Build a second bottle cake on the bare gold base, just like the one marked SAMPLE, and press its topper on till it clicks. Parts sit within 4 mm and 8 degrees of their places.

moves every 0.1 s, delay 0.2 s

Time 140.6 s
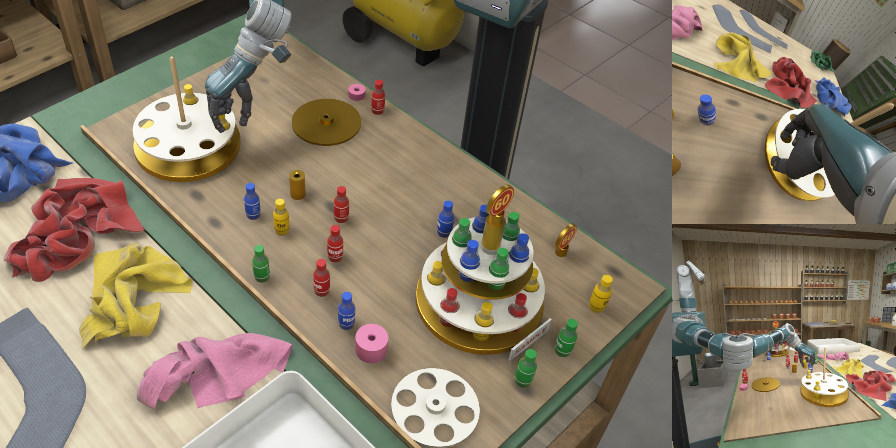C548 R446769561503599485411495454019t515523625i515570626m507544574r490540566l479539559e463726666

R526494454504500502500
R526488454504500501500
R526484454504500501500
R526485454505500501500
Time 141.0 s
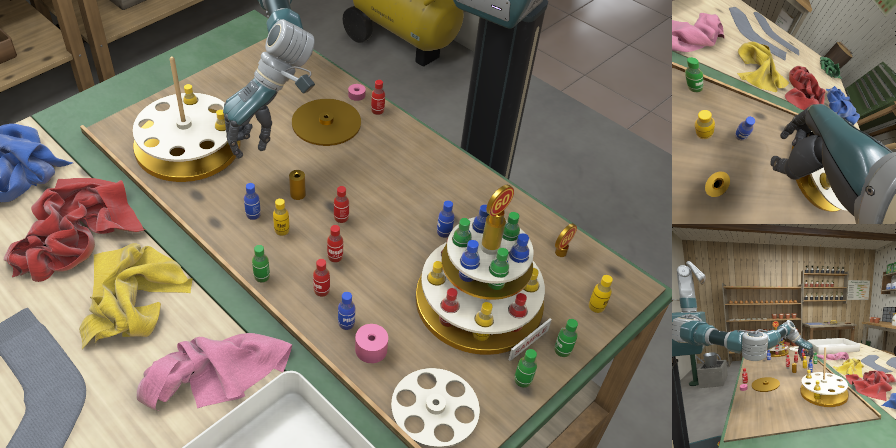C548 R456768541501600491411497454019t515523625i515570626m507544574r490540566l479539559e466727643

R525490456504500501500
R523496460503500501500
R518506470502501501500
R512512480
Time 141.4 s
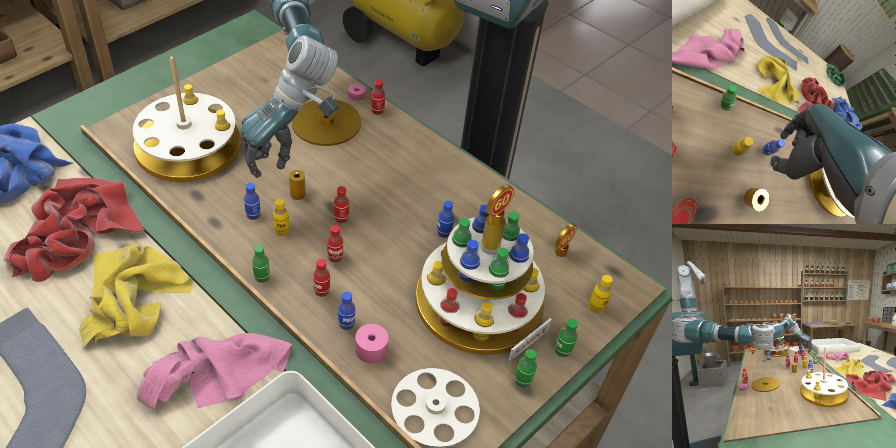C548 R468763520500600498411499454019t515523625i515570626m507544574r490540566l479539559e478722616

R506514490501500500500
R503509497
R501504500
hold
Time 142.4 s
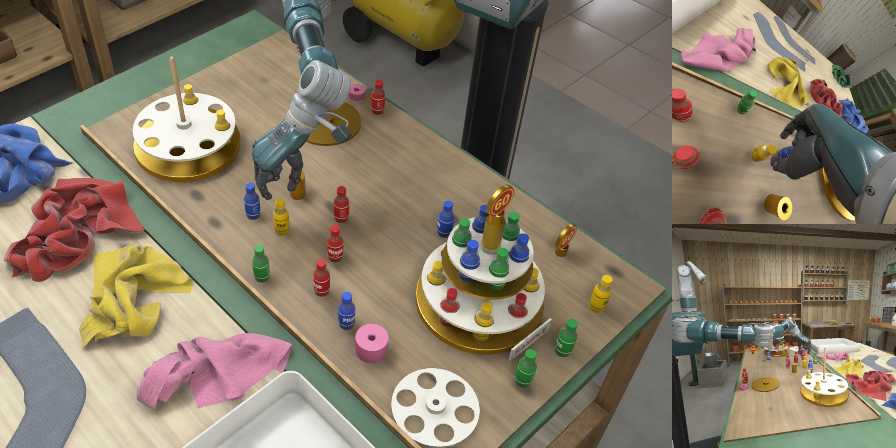C548 R471769515500600500411500454019t515523625i515570626m507544574r490540566l479539559e483723610

R502510500
R502512500t500504500i500497500
R501512500t500506500i500494500
R501511500t500506500
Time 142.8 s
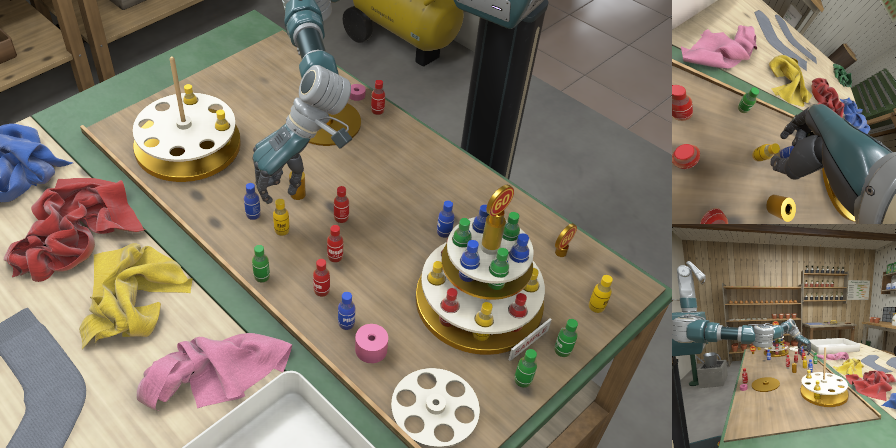C548 R471772515500600500411500454019t515523625i515570626m507544574r490540566l479539559e483725610

R501508500t500505500i500494500
R502505500t500505500i500494500
R502502500t500505500i500494500
Rt500505500i500497500
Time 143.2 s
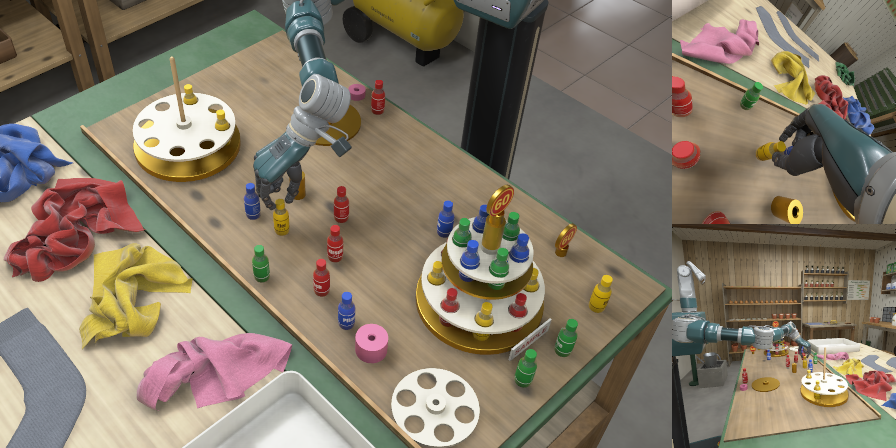C548 R471776514500600500411500454007t515531625i516562626m507544574r490540566l479539559e484727610

Rt500504498i501495498
Rt501506498i502491497m500500497r500500497l500500498
hold
R501500501t501508498m500500497r500500497l500500497
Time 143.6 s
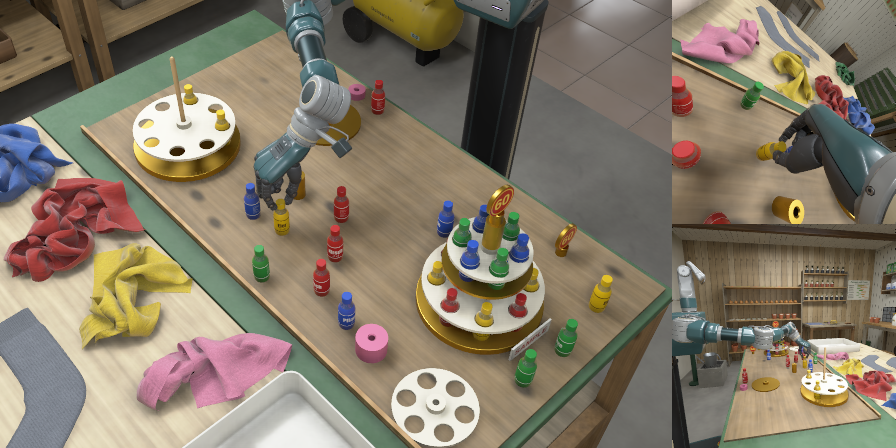C548 R471776514500600500411500454005t515532625i516561626m507544573r490540565l479539559e484727610

R501499501m500500497r500500497
R501494501m500500497r500500497l501501498
R501486501m500500497r500500497l501501498
R500472502
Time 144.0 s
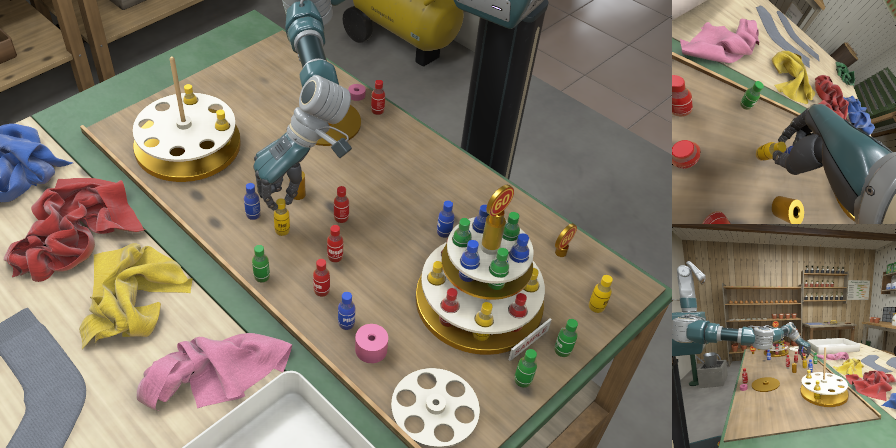C548 R471776515500600500411500454005t515532625i516560626m507544569r490540561l479540555e484727610

R497460504m500500497r500501498l500501498e497485501
R491452508
R484451514
R473459521
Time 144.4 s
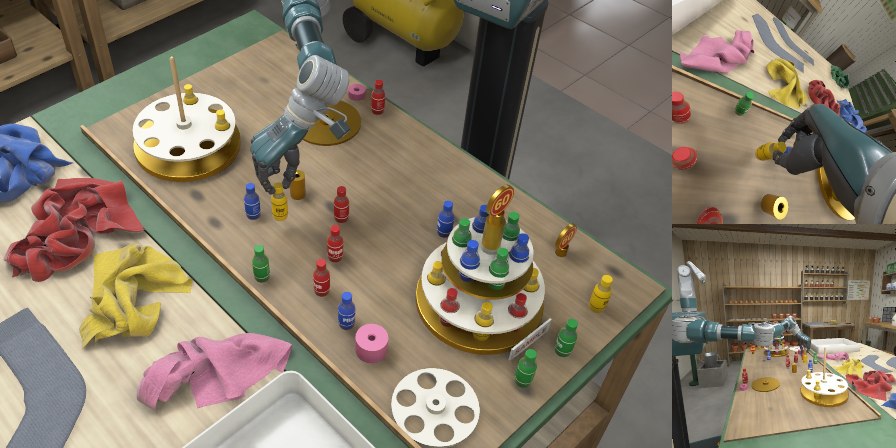C548 R469761516500600500411500454005t515532625i516560626m507544566r490541559l479541553e482721611

R465471528
R460488532i500492498r499501499
R458501534
R458508534
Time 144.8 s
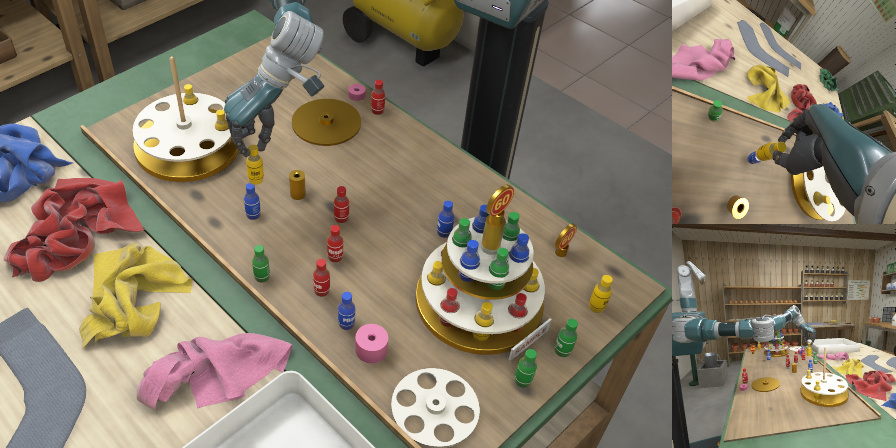C548 R457749525500600500411500454005t515532625i516560626m507544565r490541558l479541553e476715618

R457508534
R457503534
R457498535
R458497534
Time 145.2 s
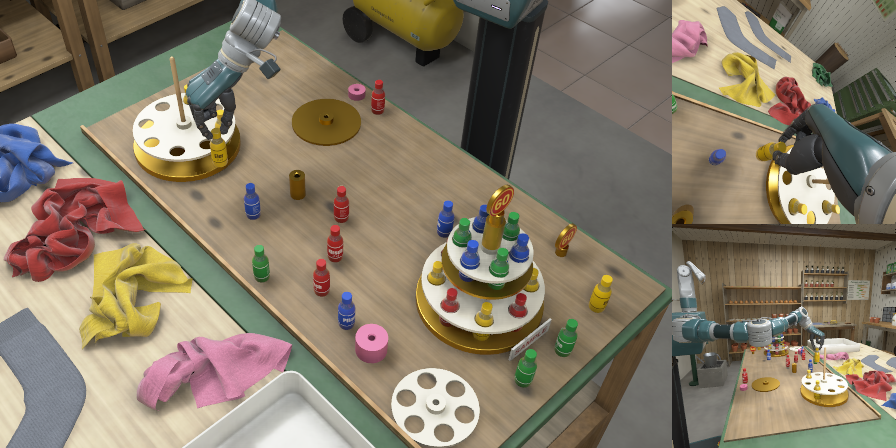C548 R436752541500600500411500454005t515532625i515560626m507544565r490542558l479541553e468716635

R460501532
R469509525
R478515518
R489516510
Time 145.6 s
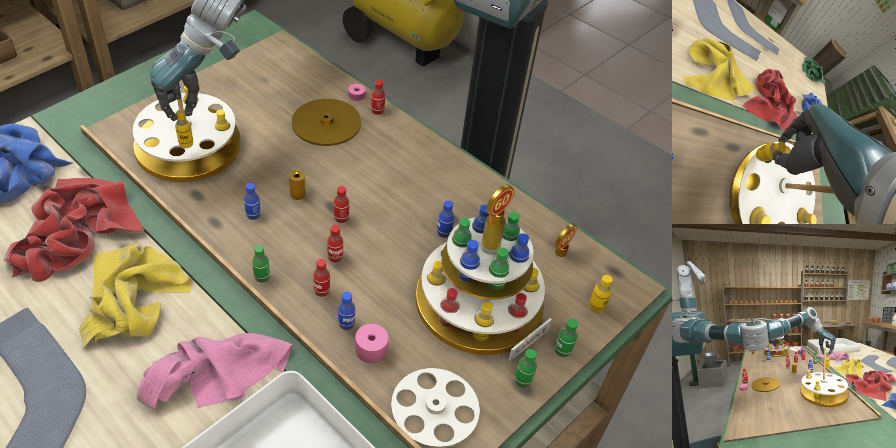C548 R419753553500600500411500454005t515532625i515560626m507544565r490542558l479541553e465717644

R497512504
R501506501
hold
hold
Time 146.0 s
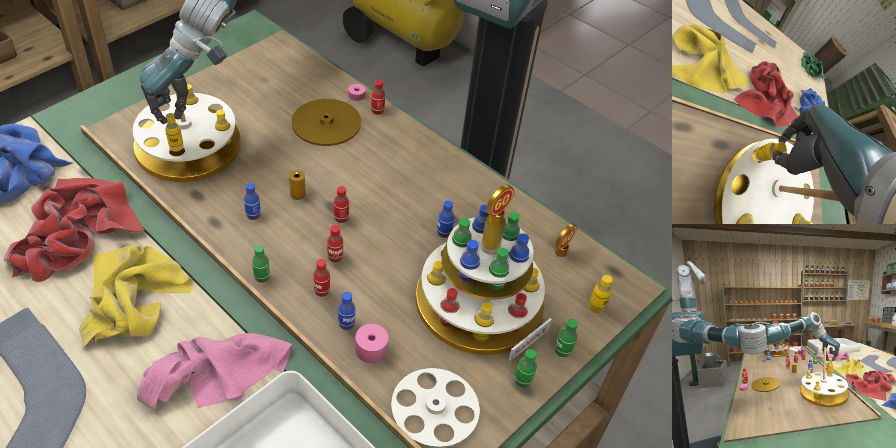C548 R415759556500600500411500454005t515532625i515560626m507544565r490542558l479541553e465719646

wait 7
R502499499
R502500499
R502502500
R502503501
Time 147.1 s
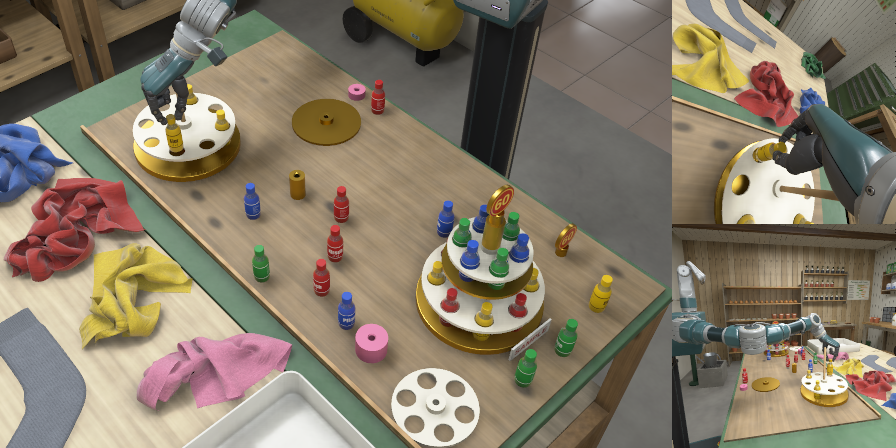C548 R416759556500600500411500454005t515532625i515560626m507544565r490542558l479541553e465719646

R501503501
R501504500e501507497
R502505500
R502505500
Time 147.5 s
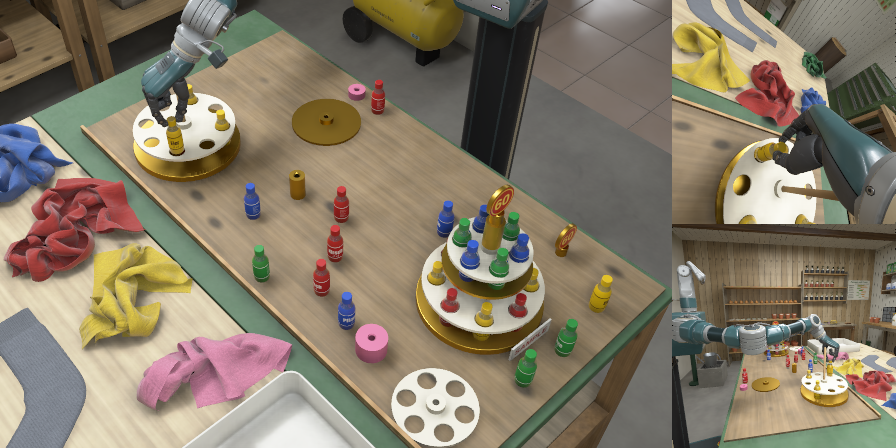C548 R416760556500600500411500454005t515532625i515560626m507544565r490542558l479541553e465720646

R502504501
R501504501
R501504500
R502505500
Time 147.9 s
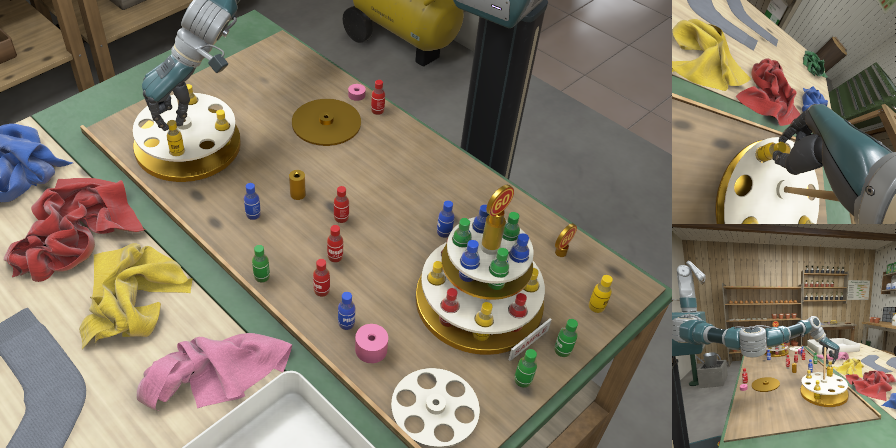C548 R416763556500600500411500454005t515532625i515560626m507544565r490542558l479541553e465722646

R502505500
R501504500
R501504500
R502505500
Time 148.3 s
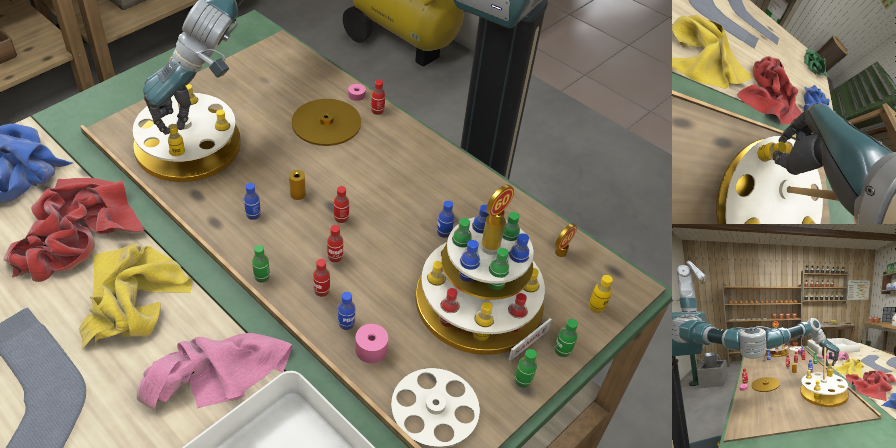C548 R416765556500600500411500454005t515532625i515560626m507544565r490542558l479541553e465723646

R502505501
R502505501
R502505501
R502504500
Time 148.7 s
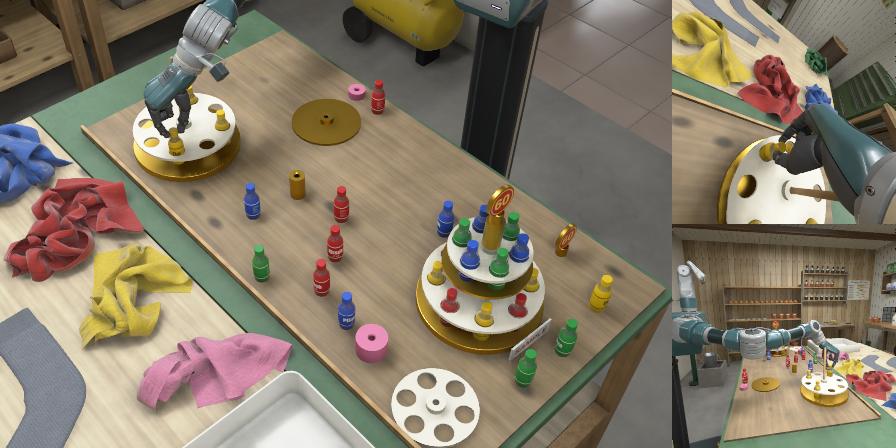C548 R416767556500600500411500454005t515532625i515560626m507544565r490542558l479541553e465724646

R501504500
R501504500
R502505500
R502504500t500504499i500496499
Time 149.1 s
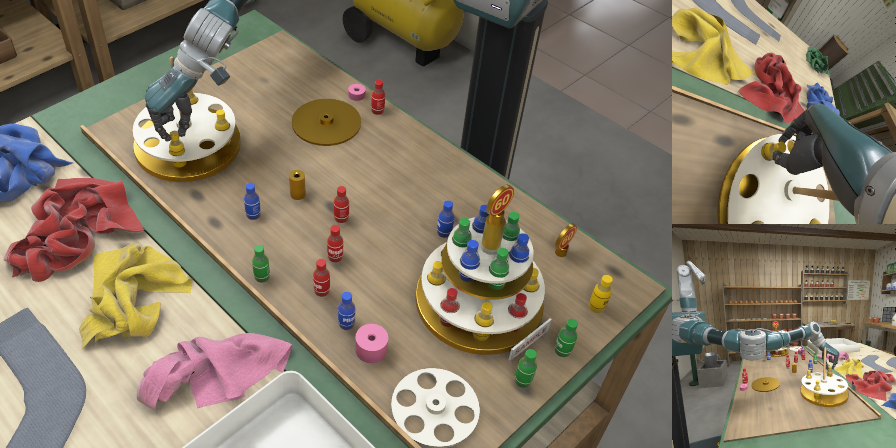C548 R416770556500600500411500454005t515532625i515560626m507544565r490542558l479541553e465725646

R502503500t501500500i500499500
Rt500499500i500501500
Rt500498500i500501500
R501499501t500498500i500502500
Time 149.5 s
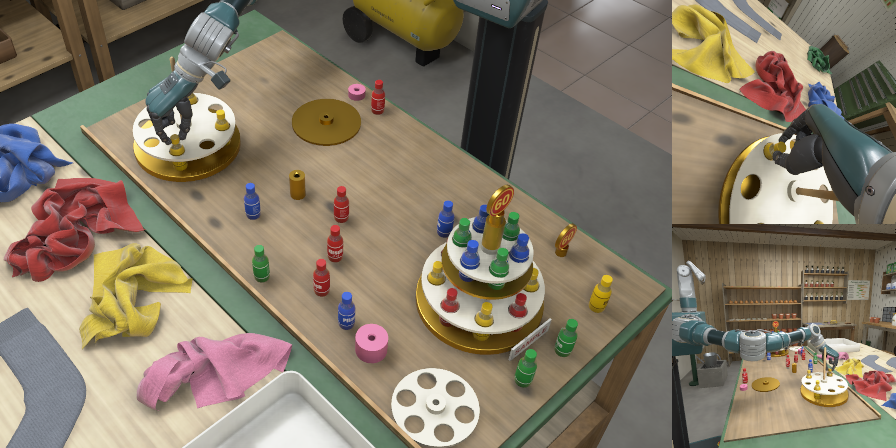C548 R416772556500600500411500454007t515531625i515561626m507544565r490542558l479541553e465726646

Rt500497500i500503500
Rt500493500i499509500m500500502r500500502l500499502
Rt500494500l500498503
Ri500505499m500497505r500499506l500499502
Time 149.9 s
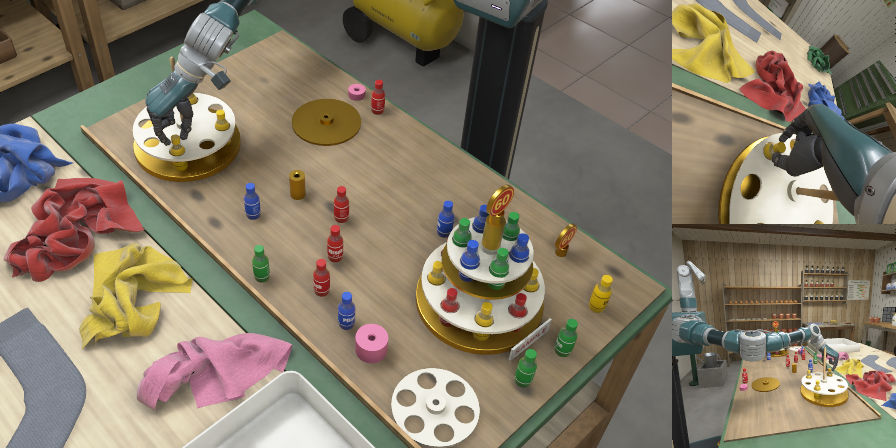C548 R416772556500600500411500454011t515528625i515564626m507544565r490542558l479541553e465726646

Rm500498505l500500502
Rr500499505l500500502
R502499499m499502504r500500502
R505497496r500500502l501500502
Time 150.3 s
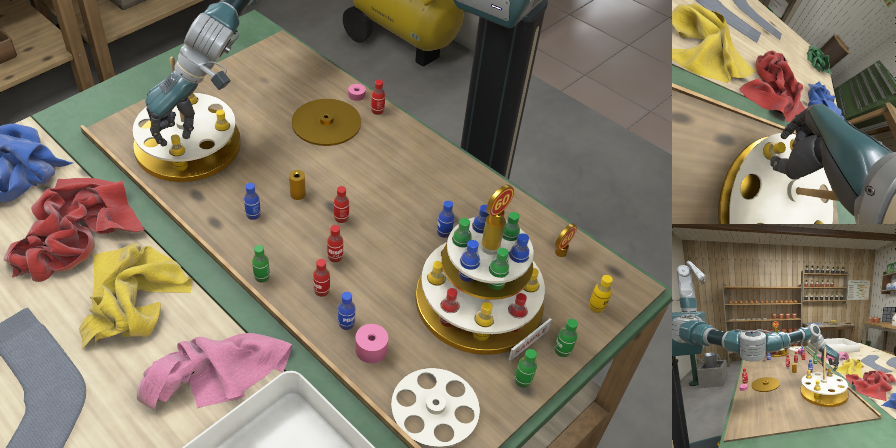C548 R416772556500600500411500454018t515523625i515570625m507542571r490540564l478540556e465726646

R511495491m500501502
R521493485
R531493481500500500500l500500501
R542493480l500499501
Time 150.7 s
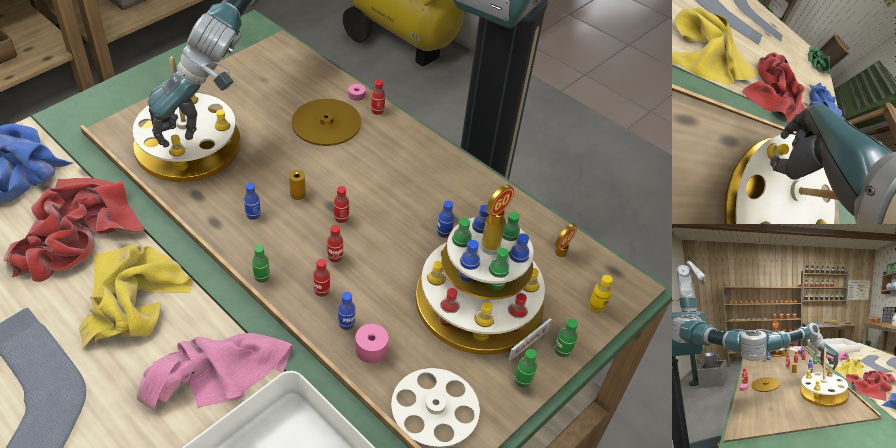C548 R420770552500600500411500454019t515523625i515571625m506543574r490540566l479540558e466725644

R548495482
R551496484
R552498486
R552500486
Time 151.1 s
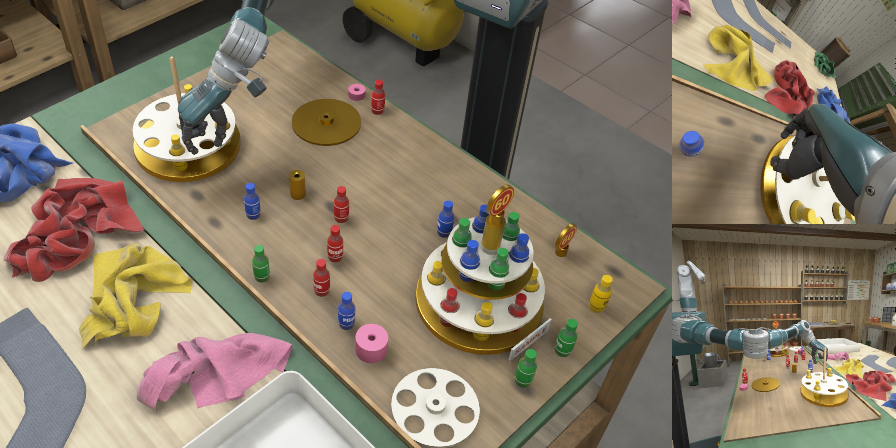C548 R438768545500600500411500454019t515523625i515571625m507543574r490540566l478539559e467725640

R552501485
R551497483
R550491482
R549488481
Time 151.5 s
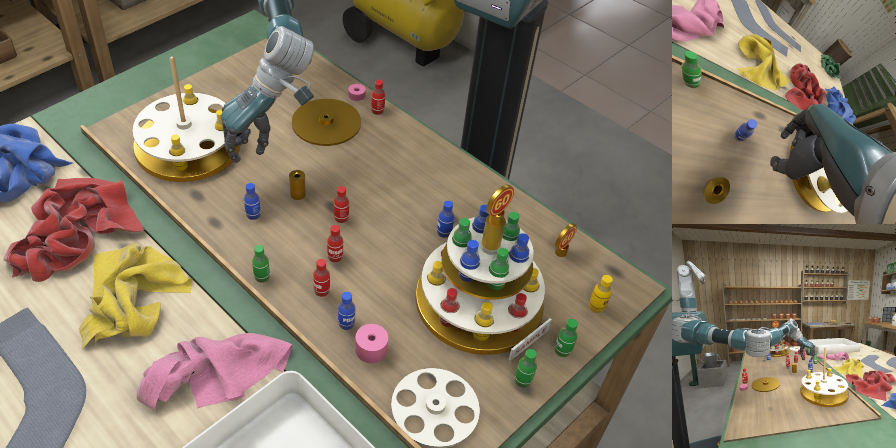C548 R457769540500600500411500454019t515523625i515571625m507543574r490540566l478539559e468726635

R549488481
R550490481
R549492481e518502470
R547496482
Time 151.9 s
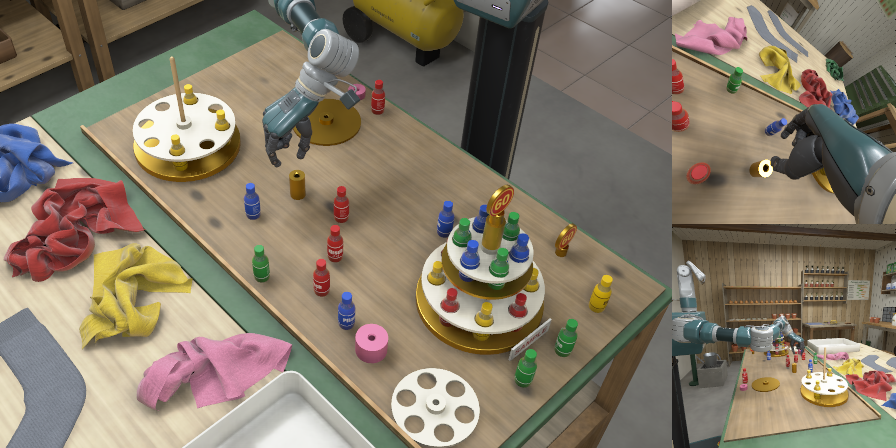C548 R480764531500600500411500454019t515523625i515571625m507543574r490540566l478539559e475724621

R543502484
R534508487
R523513491
R512513496
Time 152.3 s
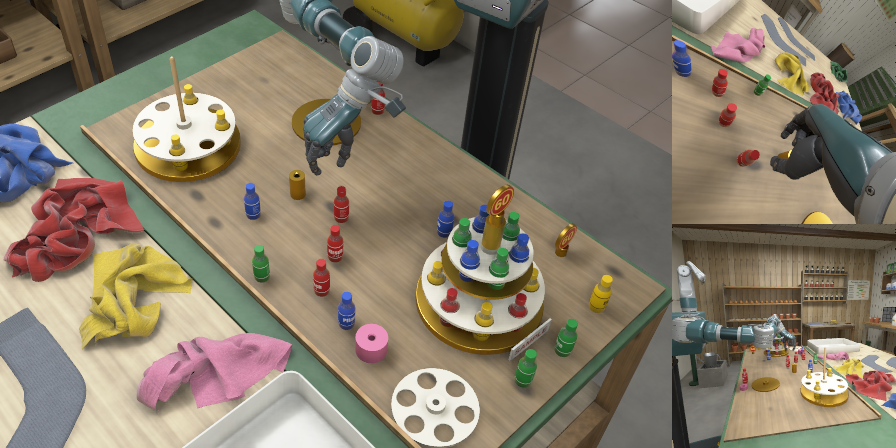C548 R497764524500600500411500454019t515523625i515571625m507543574r490540566l478539559e483725610

R505510498
R502505500
hold
hold
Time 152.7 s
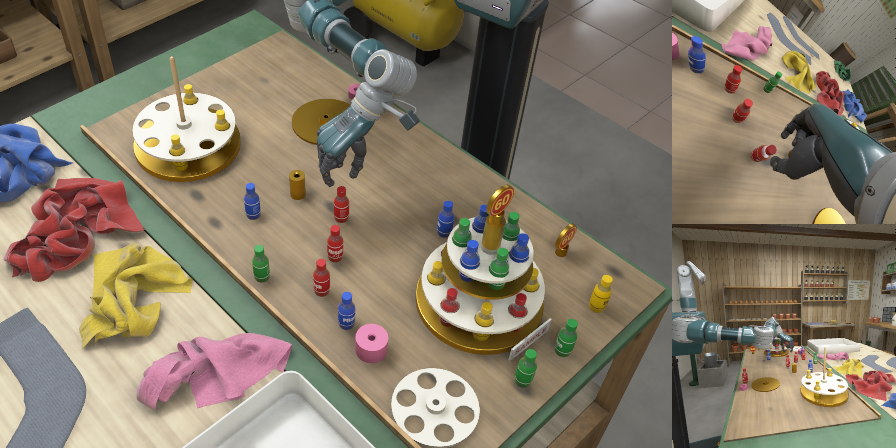C548 R500769523500600500411500454019t515523625i515571625m507543574r490540566l478539559e484727609

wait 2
R501503500
R501506500
R501510500
R501511501t500504499i500498500
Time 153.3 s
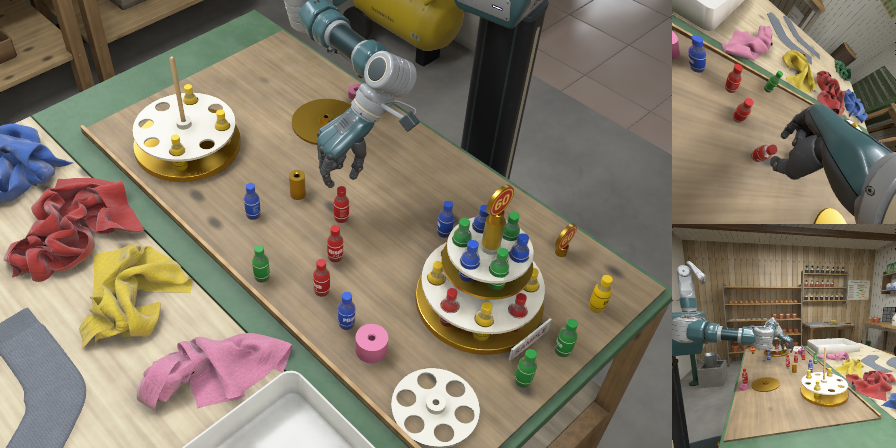C548 R500770523500600500411500454019t515523625i515571625m507543574r490540566l478539559e484728609

R501512501t500506499i500496500
R501510500
R501508500t500503500i500496500
R502505500t500503500i500496500
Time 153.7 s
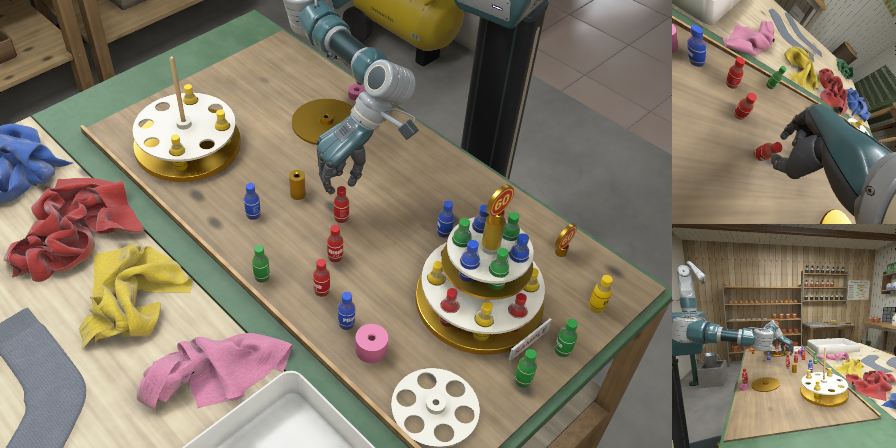C548 R500774523500600500411500454014t515527624i515568625m507543574r490540566l478539559e485729609

Ri500496500
Rt500503500i500496500
R501500500t500503500i500496500
Rt500503500i500495500
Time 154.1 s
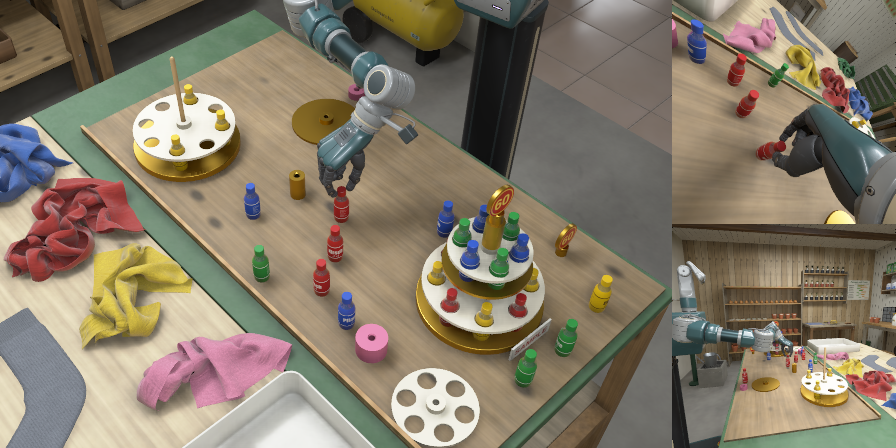C548 R500776523500600500411500454008t515531624i516563625m507543574r490540566l478539559e485730609

Rt500501500i499500500
Rt500503499i500496498r500500499
R501499501t500505499i501494498m500500497r500500497l501501498
R500494501
R497487503t500506499m500500497r500500497l501500497
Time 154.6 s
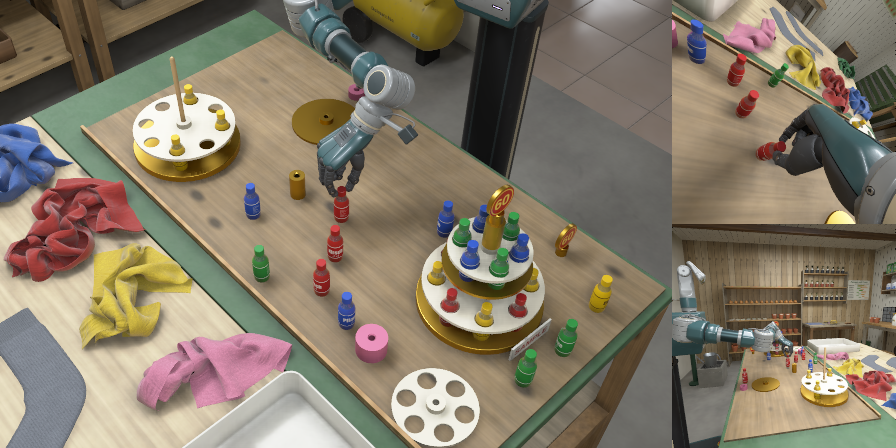C548 R500776523500600500411500454006t515532624i515562625m507543574r490540566l478539559e485730609

R491476507m500500497r500500497l500500498
R483467511i501494498m500500497r500500497l500500498
R473463516t501506498m500500497r500500497l500500498e484485518
R466465520e482487523
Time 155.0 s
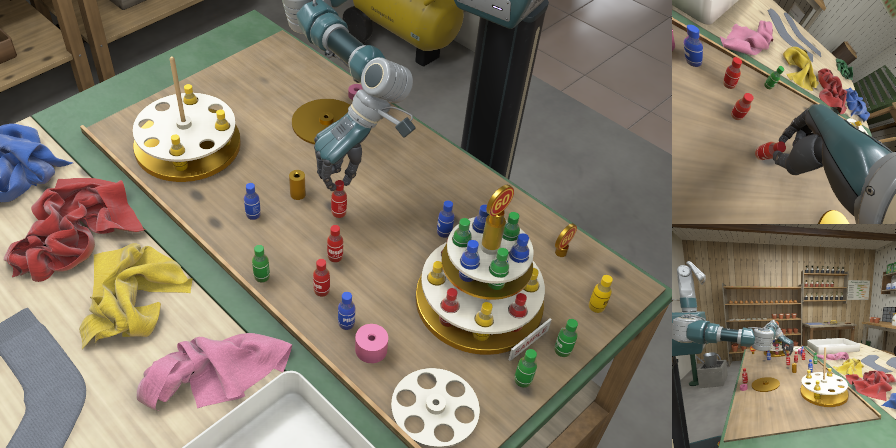C548 R498772524500600500411500454005t515532624i516561625m507544570r490540562l479540556e483728611

R459472524m500500497r500501498l500501498
R455479526
R453487527
R453491528i501495499m500501499r500501499
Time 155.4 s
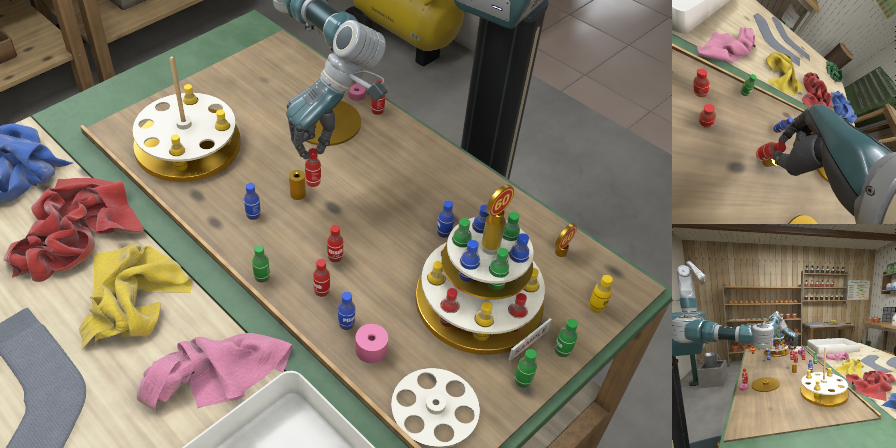C548 R484758532500600500411500454005t515532624i516560625m507544567r490540560l478540554e475722620

R453492528
R452492528
R452493528
R452494528
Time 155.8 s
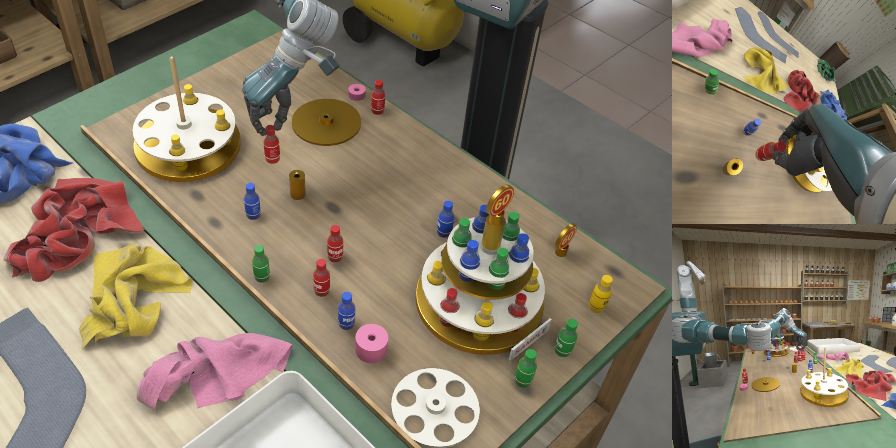C548 R460753545500600500411500454005t515532624i516561625m507545565r490542558l478541553e466719639

R453497527
R456502526
R466510521
R477516514
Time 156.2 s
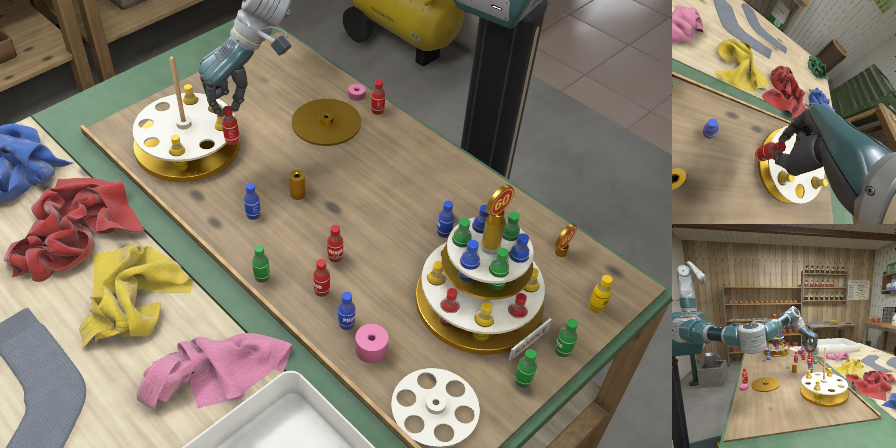C548 R440751556500600500411500454005t515532624i516561625m507545565r490542558l478541553e464718651

R488516507
R496512503
hold
R502502501
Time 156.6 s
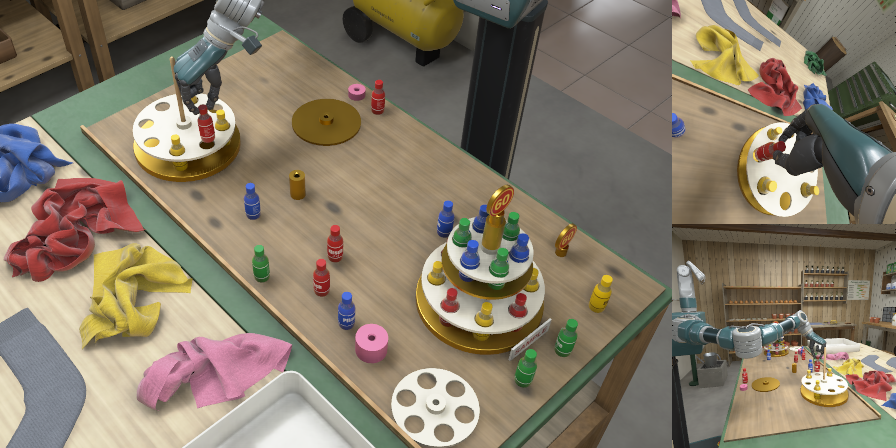C548 R430757561500600500411500454005t515532624i516561625m507545565r490542558l478541553e463721655

hold
hold
hold
hold
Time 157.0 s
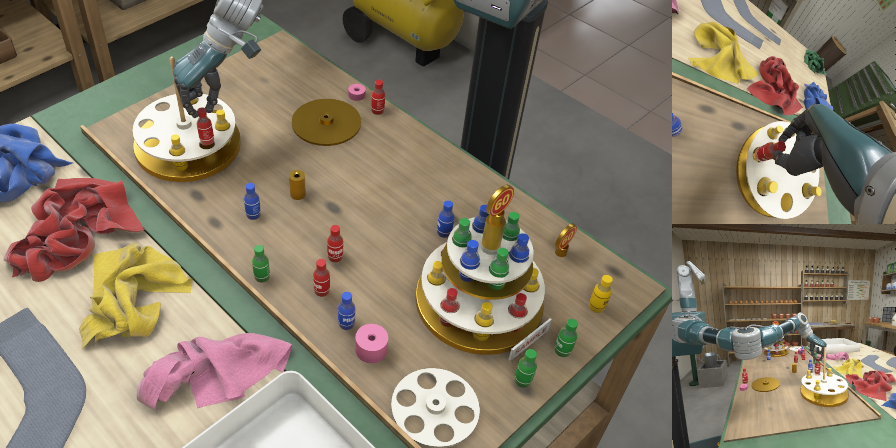C548 R430759561500600500411500454005t515532624i516561625m507545565r490542558l478541553e463721655

hold
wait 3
R500499500
R500500499
R501501500
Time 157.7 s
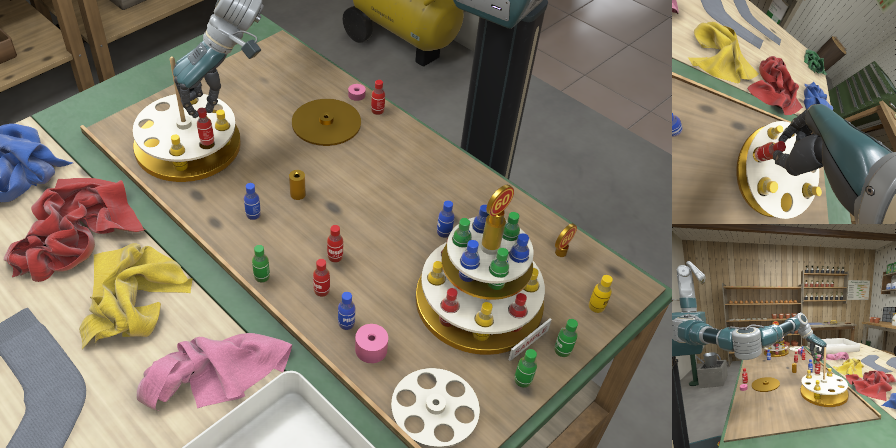C548 R430759561500600500411500454005t515532624i516561625m507545565r490542558l478541553e463721655

R502503500
R501504501
R501504500t502506499
R501504500
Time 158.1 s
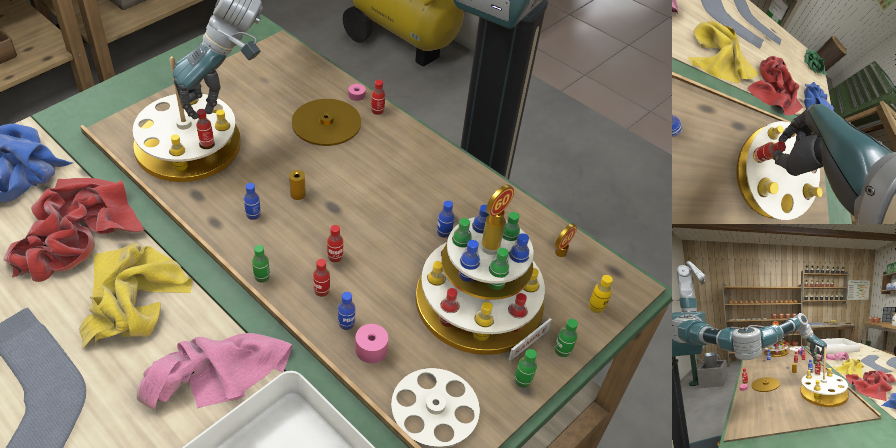C548 R430760561500600500411500454005t515532624i516561625m507545565r490542558l478541553e463721655

R502504500
R502505500
R502505500
R502505500
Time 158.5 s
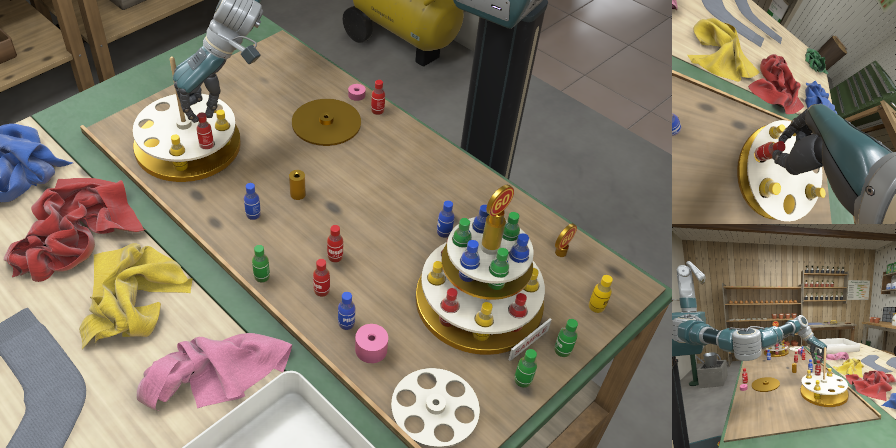C548 R430762561500600500411500454005t516533624i516561625m507545565r490542558l478541553e463722655

R502505501500500501500
R502505501
R501504500
R502504500
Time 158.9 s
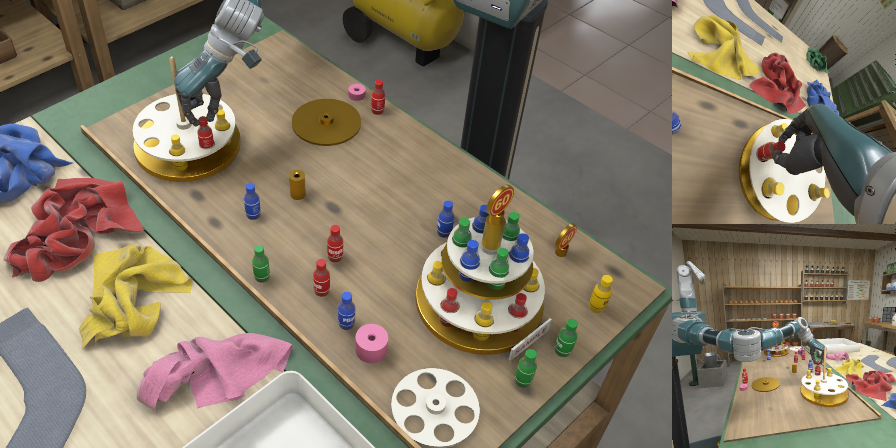C548 R430765561499600500411499454005t516533624i516561625m507545565r490542558l478541553e463723656

R502504500
R502504500500500501500
R502504500
R502505500
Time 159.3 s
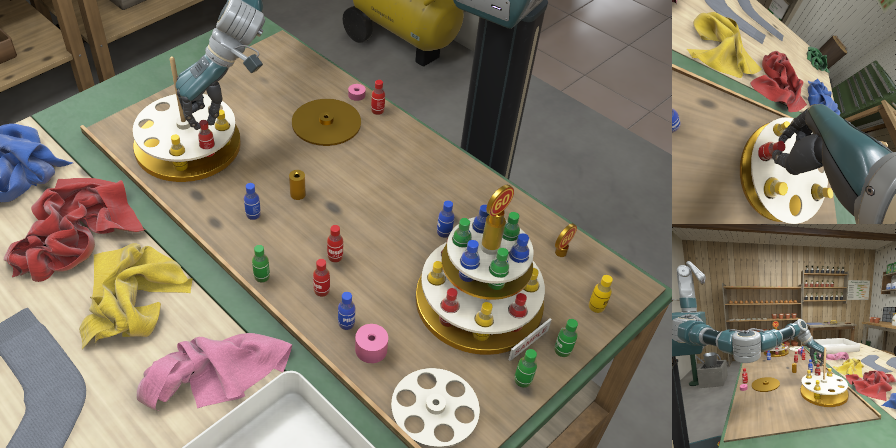C548 R430767561499600500411499454005t516533624i516561625m507545565r490542558l478541553e463724656

R501505500
R501505501
R502504500
R502504500
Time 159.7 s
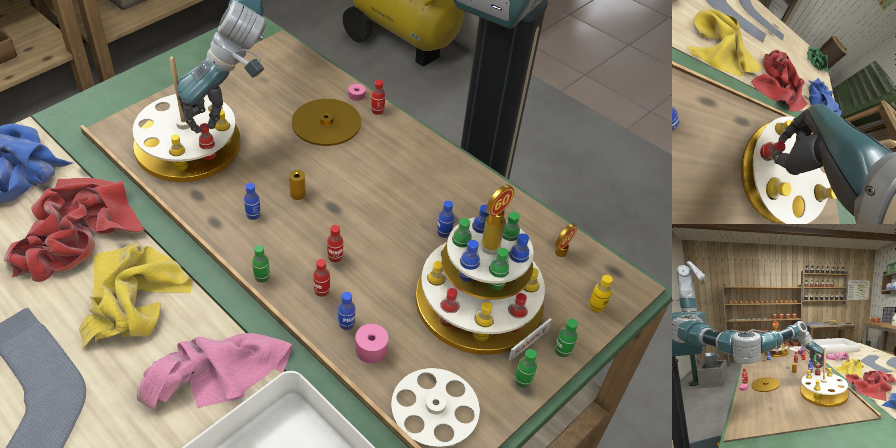C548 R430769561499600500411499454005t516533624i516561625m507545565r490542558l478541553e464725656

R501504500t500503499i500497499
Rt499500500i500499500
Rt500499500i500501500
R502499500t500498500i500502500
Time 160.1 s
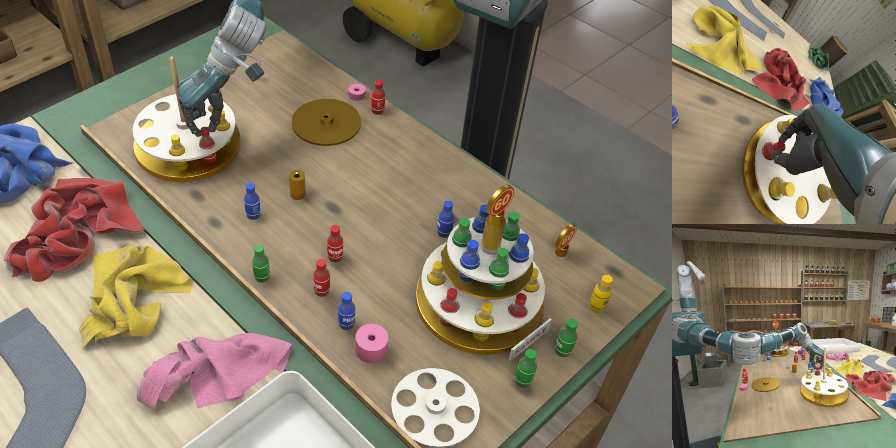C548 R430771561499600500411499454006t516532624i516561625m507545565r490542558l478541553e464726656

Rt501498500i500502500
Rt501497500i500503500
Rt500493500i500507500m500499503r500500502l500500502
Rt499494500i499506500m500499505r500499505l500500503
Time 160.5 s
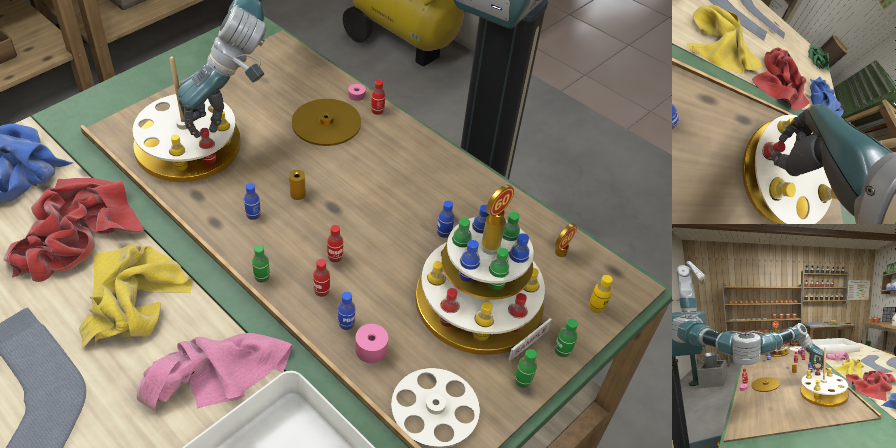C548 R430771561499600500411499454009t516530624i516564626m507545565r490542558l478541553e464726656

Rm499499507r500500504l500500503
Rm499500506r500501503
R503498498m500500503r500500502l500500502
R506495494m500500502r500500502
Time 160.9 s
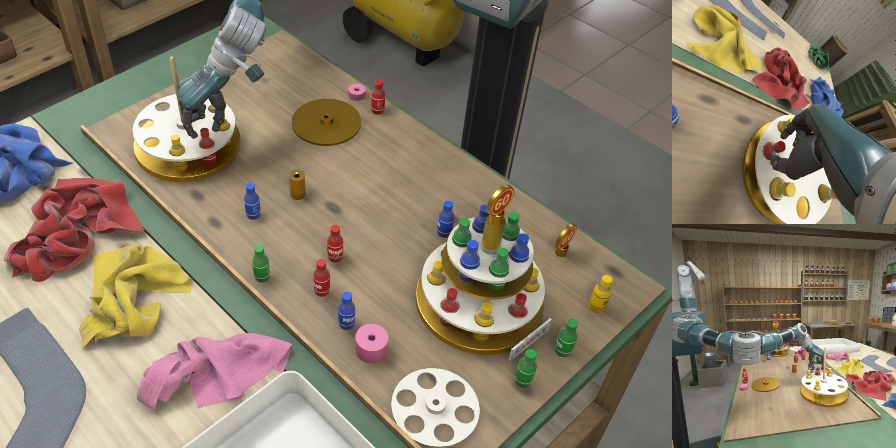C548 R430771561499600500411499454018t516524624i515570626m506543571r490541563l478541556e464726656

R513494486t499500500
R520494478r500499501l500500501
R529496470499500499500r500499501
R535498466498500499500r500499501l501499501
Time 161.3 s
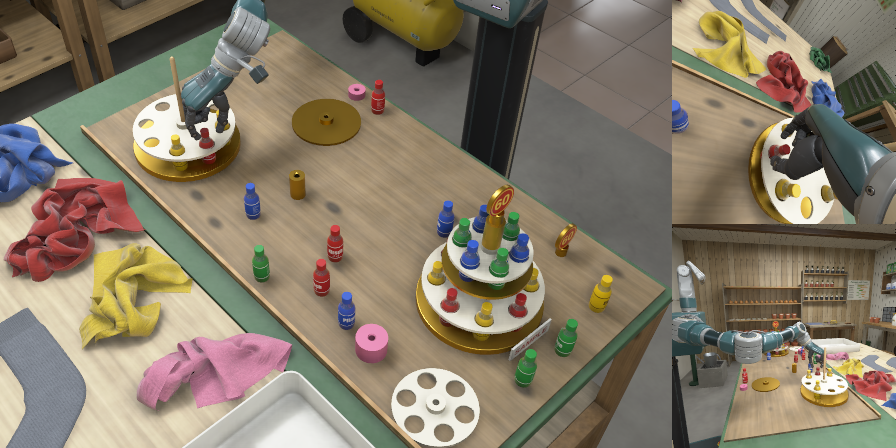C548 R434770557499600500411499454018t515523624i515571626m506543574r490541565l478541558e464726653

R539498465497500499500l501498502
R541496465497500499500l501499501e510506468
R541493465497500498500
R540492465497500498500
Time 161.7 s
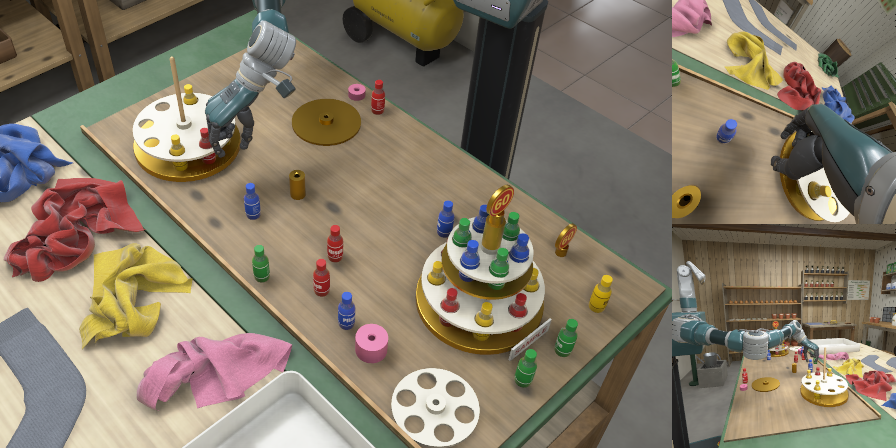C548 R450769541501600496411499454018t515523624i515571626m506543574r490540566l479539560e468727638

R539490465497500498500
R539491465497500498500
R539491465496500499500
R539491465496500499500
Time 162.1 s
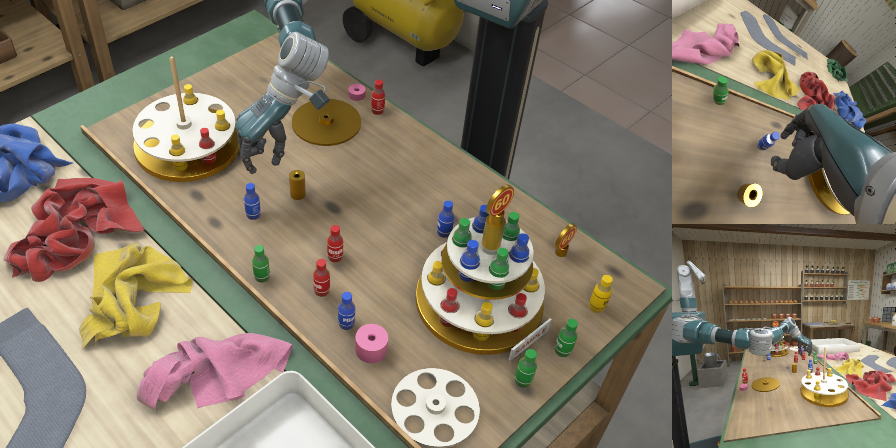C548 R467765526504600492411500454018t515523624i515571626m506543574r490540566l479539559e474726624

R538492465497500498500
R539494464497500498500
R538498465497500499500
R536502467497500499500e529503469
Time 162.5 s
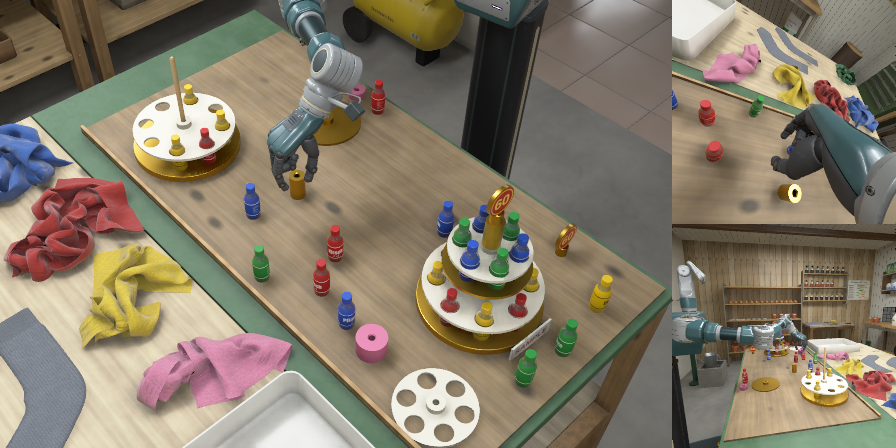C548 R483762511506599488411500454018t515523624i515571626m506543574r490540566l479539559e483724610

R530508473e527507475
R523513480
R514513488499500500500
R507512495
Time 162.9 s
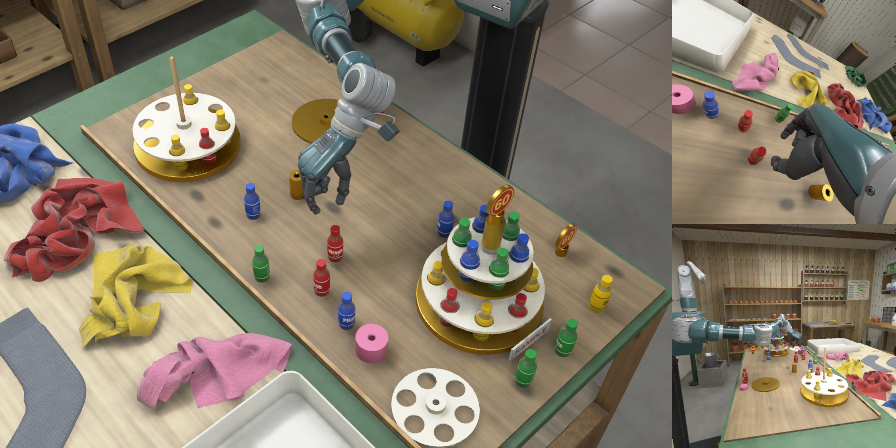C548 R494765500508599485411500454018t515523624i515571626m506543574r490540566l479539559e492725601

R502507499499500500500
hold
hold
hold
